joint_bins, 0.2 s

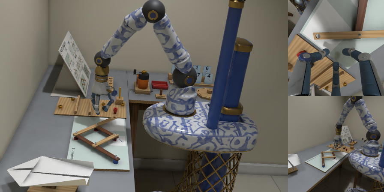R joints -15 27 -25 123 21 35 -40, 434 -41 78, -1 1 -100, 97 25 0, 40, tips 0 -28 147, 24 14 147, -24 14 146. Torso joints 531. Base. Camera 420 1538 862, -11 -91 -40, -99 7 10

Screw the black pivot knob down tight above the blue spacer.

159 125 147 129 111 123 41 71 128 128 128 128 128 128 128 128 128 128 128 128 128
